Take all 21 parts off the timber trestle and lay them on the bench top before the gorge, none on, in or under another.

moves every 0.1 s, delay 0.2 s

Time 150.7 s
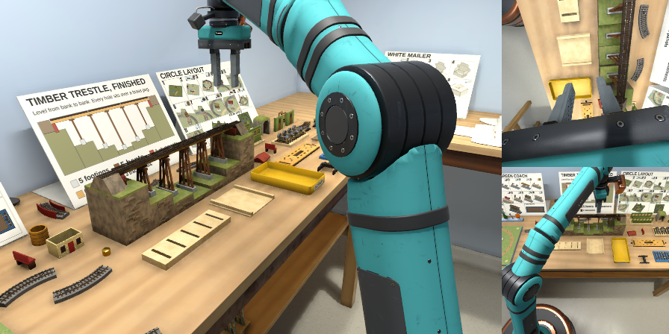C522 R482538470501600500409501542035

R450535508500507500500
R460538506500506500500
R472538504
R485531502501502501500
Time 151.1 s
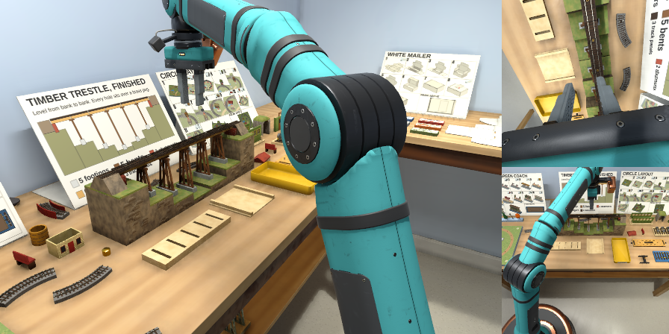C522 R462550474501600500414501551035

R494521501
R499509499
R501503499
hold
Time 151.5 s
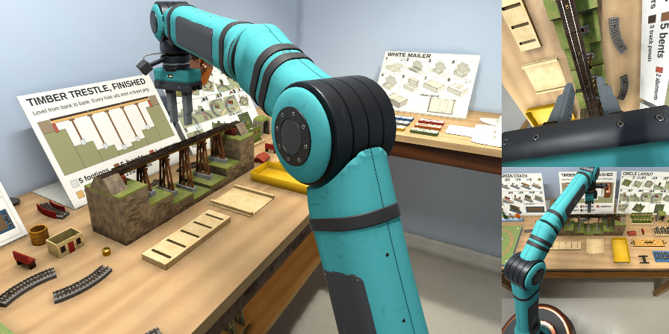C522 R456561475500600500415500553035

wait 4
R502497499
hold
hold
hold
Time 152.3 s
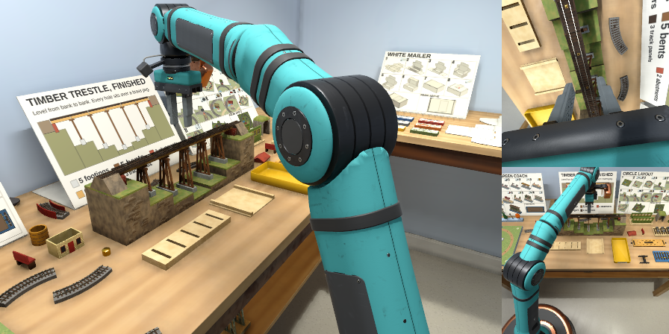C522 R456562475500600500415500553035

R501506498
R501514497
R502524496
R502529496499501500500
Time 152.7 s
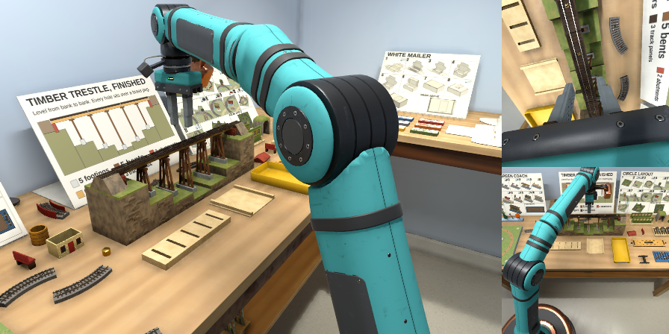C522 R456563475500600500415500553035

R502525497
R501517498
R501507498
hold
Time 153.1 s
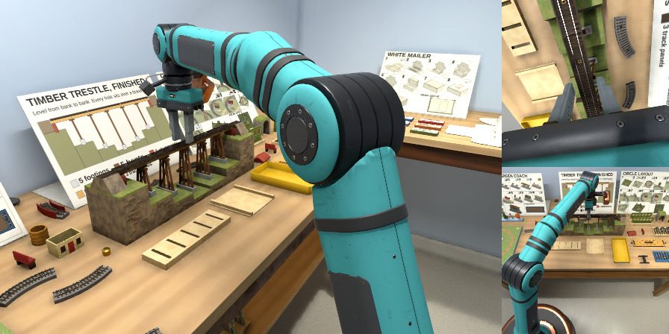C522 R457573474500600499416501554035

hold
hold
R501498500501500500486
hold
hold
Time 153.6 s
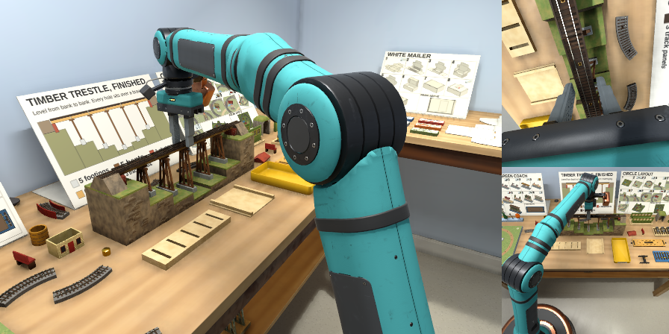C522 R457574474500600499416501554035

hold
R501498499
R501494499500500501500
R501490499
R501488499
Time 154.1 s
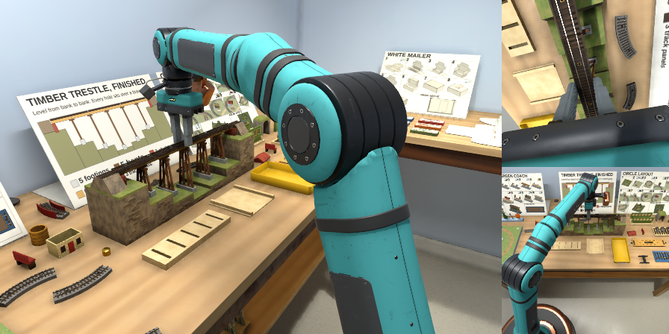C522 R457574474500600500416500554026

R501490499
R501494499
R501496499
hold
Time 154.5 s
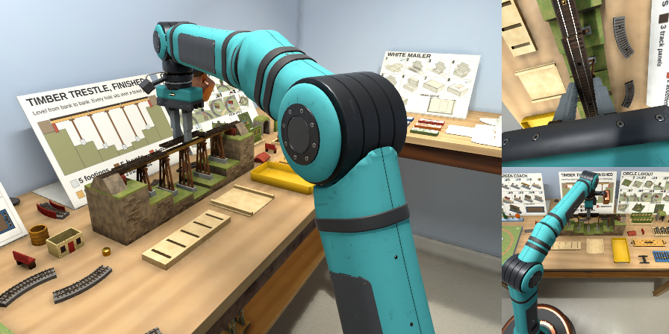C522 R457571474500600500416500554026

hold
hold
R503492498
R508487497
R523490493
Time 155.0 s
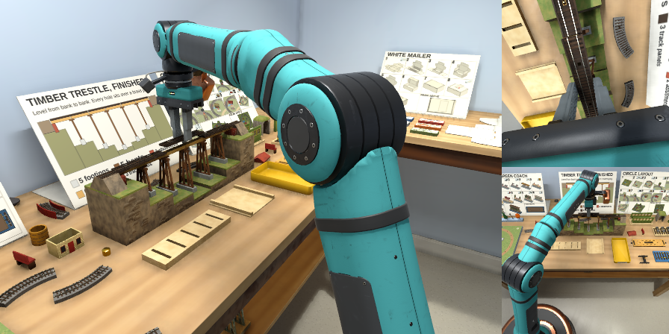C522 R457571474500600500416500554026

R538501488
R551514484
R555522483
R557529483
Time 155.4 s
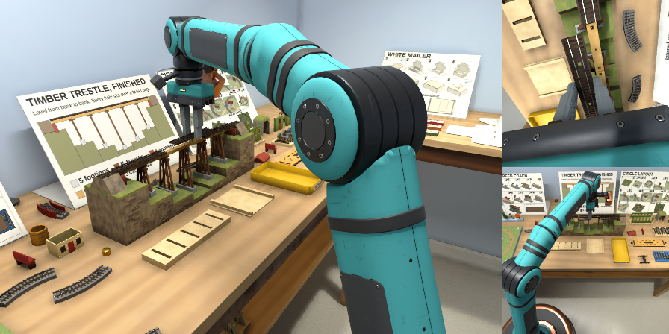C522 R466569471499600500416500554026

R556532483
R555533483
R555533483
R554534483
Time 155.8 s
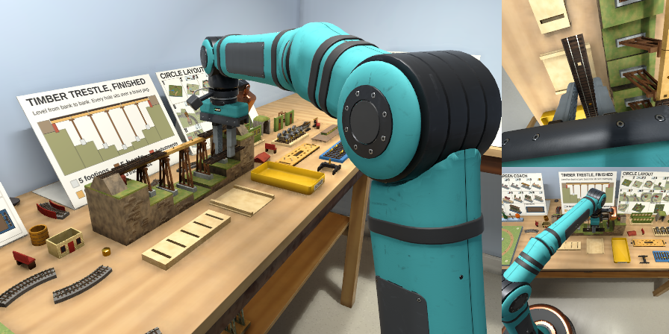C522 R486580466499600500416499554026

R554535483
R552537484
R550537485
R541534487500499499500
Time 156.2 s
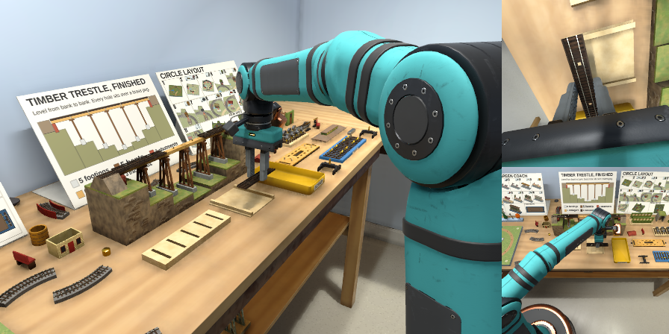C522 R506594460499600500416499554026

R531529490
R518522494
R509515497
R503507498
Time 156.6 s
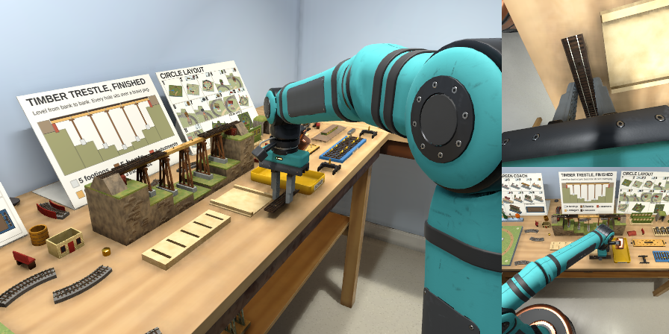C522 R520606456500600500415500553026

R500502499
hold
hold
hold
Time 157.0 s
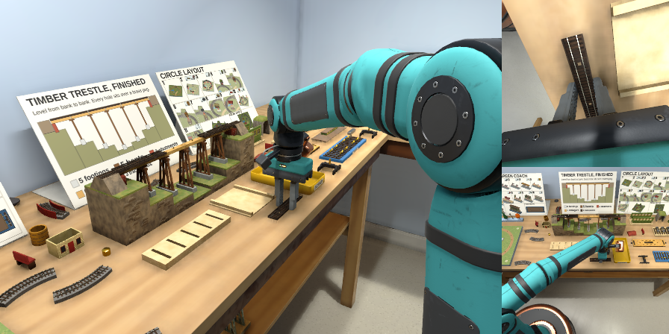C522 R521609456500600500415500553026

hold
R500499499
hold
hold
R500499499500500500515
R500499499500500500509
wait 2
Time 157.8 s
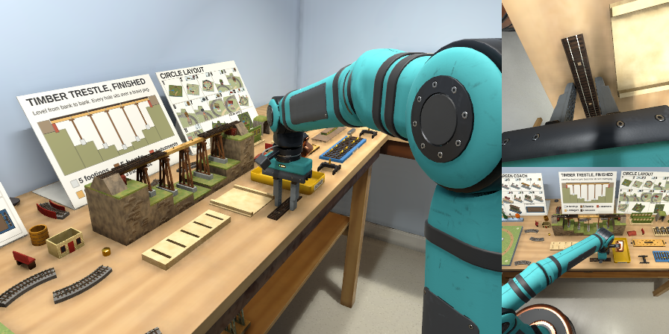C522 R521609456500600500415500553040

R501495499
R500488499
R498482500
R494478503
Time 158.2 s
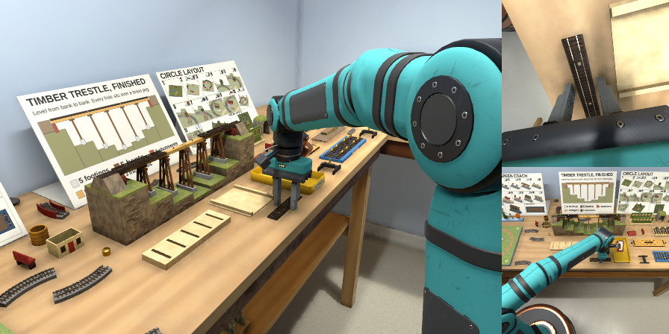C522 R521609456500600500415500553035

R485475509
R473469517
R463465523
R457464527
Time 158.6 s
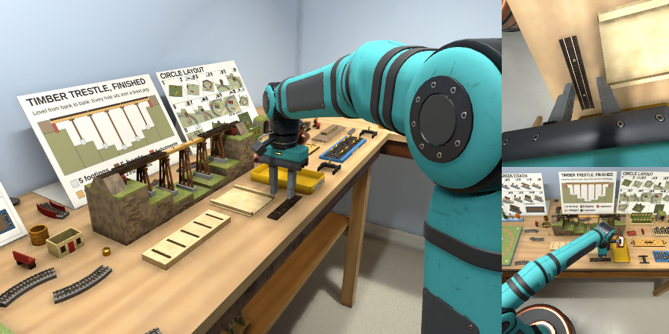C522 R517601458500600500415500553035

R455464527
R454464528
R454465528
R454465528
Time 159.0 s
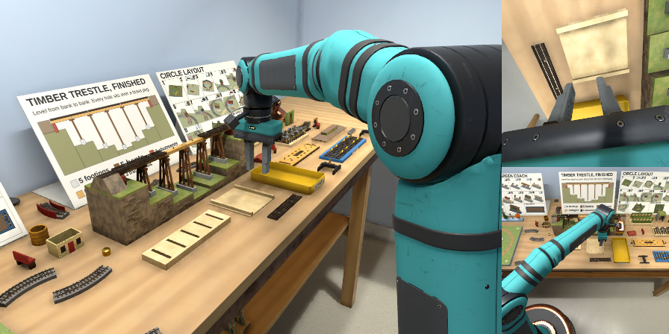C522 R501588467500600500415501553035

R454466528
R454466528
R455469528
R458472526
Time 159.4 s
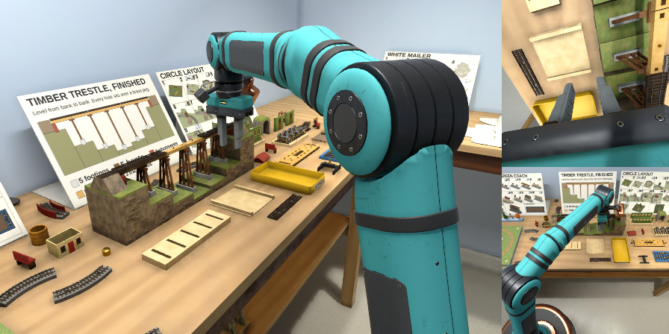C522 R486577477500600500415501553035

R464480522
R474489516
R484502510
R493516504
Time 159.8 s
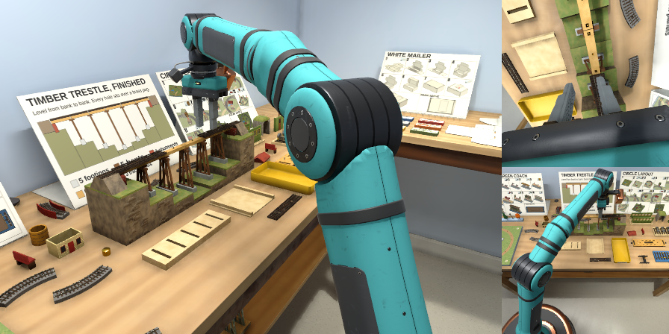C522 R469567487500600500415501553035

R499521501
R501519499
R501511499
R501505499
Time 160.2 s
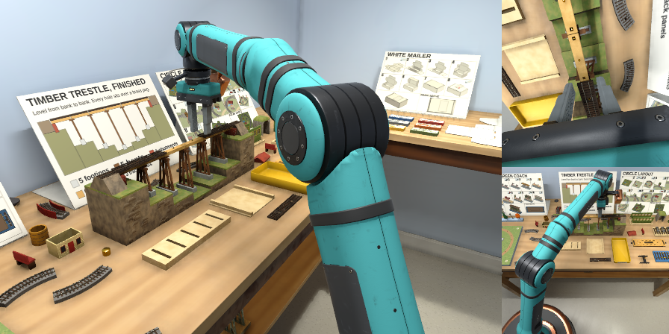C522 R466572489500600500415500553035

hold
hold
hold
R501498499
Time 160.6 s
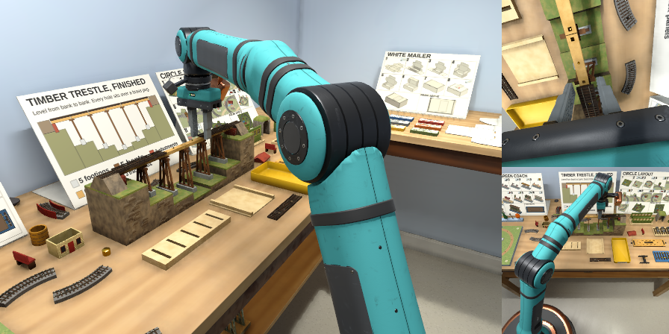C522 R466575489500600500415500553035

hold
hold
R502498499
hold
hold
R501498499
hold
hold
R501498499501500500486
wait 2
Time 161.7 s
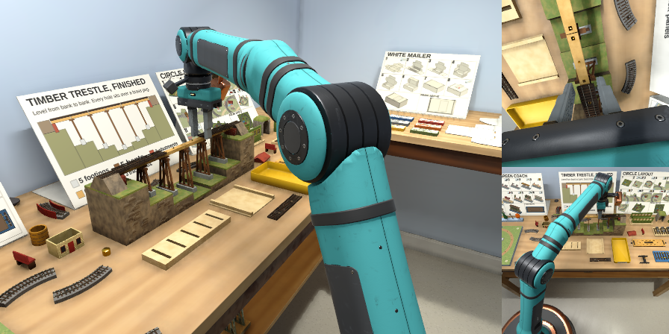C522 R466574489500600500415500553035

hold
R501496499
R501492499
R501489499
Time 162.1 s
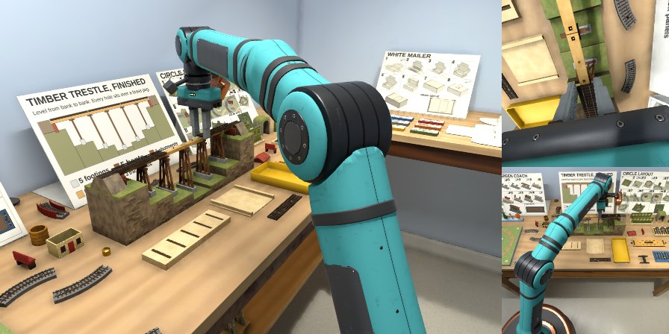C522 R466574489500600500415500553026

R501489499
R501491499
hold
hold
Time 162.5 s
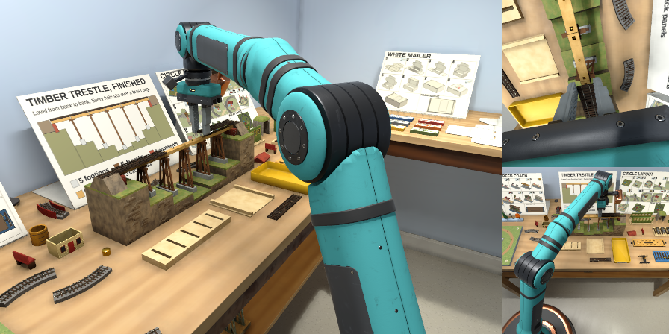C522 R466571489500600500415500553026

hold
R501494499
R502489498
R505488493
R510491486
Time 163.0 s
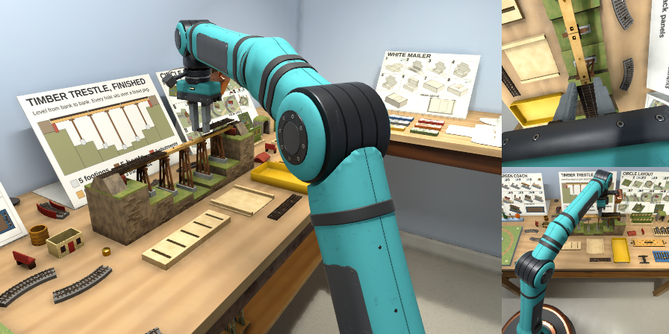C522 R466570489500600500415500553026

R518496473
R526501462
R531505453
R533507450
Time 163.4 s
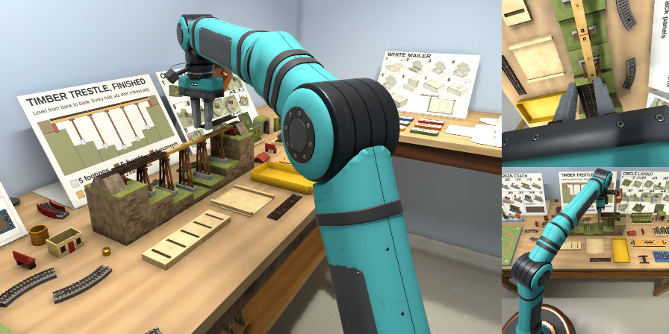C522 R469568485500600500415500553026

R533509449
R534510449
R534512450
R533515451
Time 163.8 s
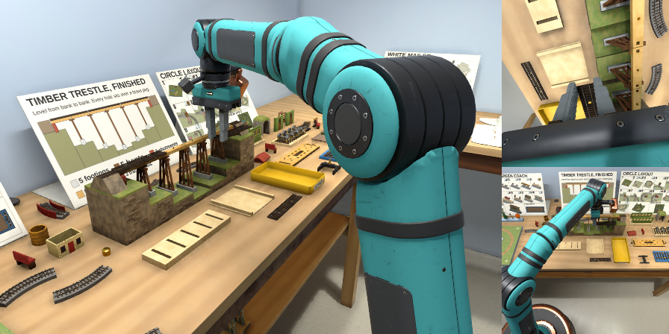C522 R481570468500600501415500553026

R531522453
R529528456499500500500
R525537462
R520544470
